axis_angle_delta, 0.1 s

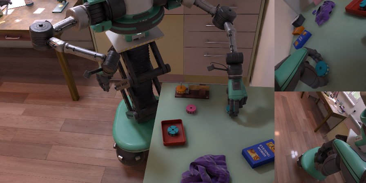R 339 -301 139, 2 0 -100, -99 -12 -2, 18, tips 15 31 124, 24 64 125, 6 63 124, -11 43 56, -22 42 51. L 626 172 17, 1 1 -100, -90 44 0, 54, tips 15 -12 124, 24 -81 125, 6 -81 125, -10 -40 66, -21 -39 59. Base. Camera 1336 -498 993, -70 24 -67, 41 91 -10

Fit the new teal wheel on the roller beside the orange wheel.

right position: 0.0 0.0 0.0; gripper: 0.3; thumb: 0.1 2.0 -0.7; index: -0.2 -1.0 -0.3; middle: 0.0 -0.9 -0.4; ring: 0.0 0.0 0.0; little: 0.1 -0.1 0.1
left position: 0.0 0.0 0.0; gripper: 4.6; thumb: 0.0 -0.6 0.0; index: 0.0 0.6 0.0; middle: 0.0 0.6 0.0; ring: 0.0 0.0 0.0; little: 0.0 0.0 0.0
